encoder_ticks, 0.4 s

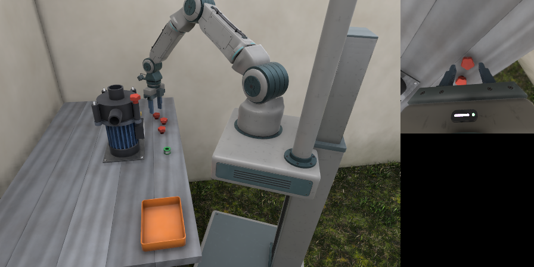R joints 36 57 15 87 -19 39 0, 579 -253 816, 0 0 -100, -21 -98 0, 54. Torso joints 561. Base. Camera 30 814 1401, 24 -82 -52, -96 -29 2
2455,2692,2215,3037,1828,2493,2046,54,561,0,0,2048

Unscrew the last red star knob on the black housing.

2391,2535,2140,3076,1964,2591,2355,54,561,0,0,2048
